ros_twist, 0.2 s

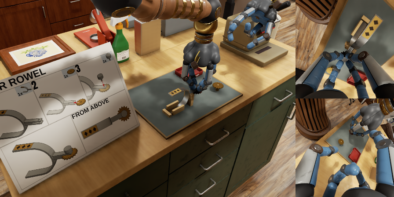R 593 -388 1079, -11 71 -70, 99 15 0, 65, tips 0 -42 179, 109 0 179, 0 43 179, 26 0 113. L 552 -149 980, -1 0 -100, 13 99 0, 15, tips 0 17 179, 17 -1 178, 1 -18 179, -18 0 178. Camera -65 438 1572, 67 -41 -62, -51 -86 0

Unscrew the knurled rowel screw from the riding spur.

right_twist: {linear: {x: 0.000, y: 0.000, z: 0.000}, angular: {x: 0.00, y: 0.00, z: 0.00}}
right_gripper: {position: 0.065}
right_thumb: {thumb_x: 0.000, thumb_y: 0.000, thumb_z: 0.000}
right_index: {index_x: 0.000, index_y: 0.000, index_z: 0.000}
right_middle: {middle_x: 0.000, middle_y: 0.000, middle_z: 0.000}
right_ring: {ring_x: 0.000, ring_y: 0.000, ring_z: 0.000}
left_twist: {linear: {x: 0.000, y: 0.004, z: 0.001}, angular: {x: -0.02, y: -0.01, z: 1.95}}
left_gripper: {position: 0.000}
left_thumb: {thumb_x: 0.000, thumb_y: 0.000, thumb_z: 0.000}
left_index: {index_x: 0.000, index_y: 0.000, index_z: 0.000}
left_middle: {middle_x: 0.000, middle_y: 0.000, middle_z: 0.000}
left_ring: {ring_x: 0.000, ring_y: 0.000, ring_z: 0.000}
